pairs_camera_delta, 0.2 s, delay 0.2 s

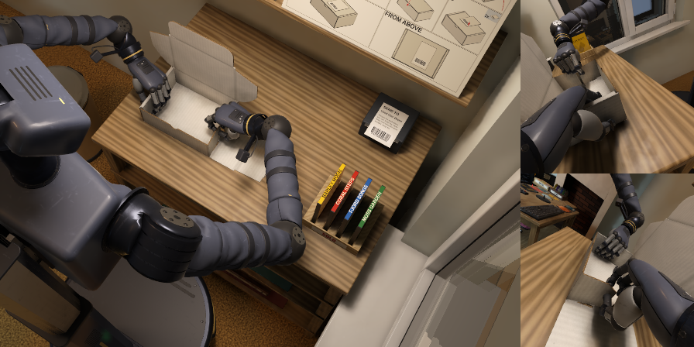R -117 -112 1594, -36 27 89, -73 -67 -9, 0, tips 17 36 106, 20 51 108, 7 45 63, -10 43 55, -22 41 51. L -305 -181 1637, -5 74 67, -82 -41 40, 6, tips 17 -42 123, 20 -68 124, 3 -59 127, -12 -61 121, -28 -65 109. Base. Camera 2228, 3 -41 -91

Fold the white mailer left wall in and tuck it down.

R: position x=+0 y=-1 z=-3 grip=+4 thumb thumb_x=+0 thumb_y=-5 thumb_z=+0 index index_x=-1 index_y=+5 index_z=+1 middle middle_x=+0 middle_y=+0 middle_z=+0 ring ring_x=+0 ring_y=+0 ring_z=+0 little little_x=+0 little_y=+0 little_z=+0 | L: position x=-1 y=+7 z=+10 rotation rx=-2.1 ry=-1.6 rz=-0.9 grip=-6 thumb thumb_x=+1 thumb_y=-24 thumb_z=-11 index index_x=+0 index_y=+0 index_z=+0 middle middle_x=+1 middle_y=+11 middle_z=-5 ring ring_x=+0 ring_y=+1 ring_z=-1 little little_x=+0 little_y=+0 little_z=+0 | base forward=+0 left=+0 turn_left=+0.0
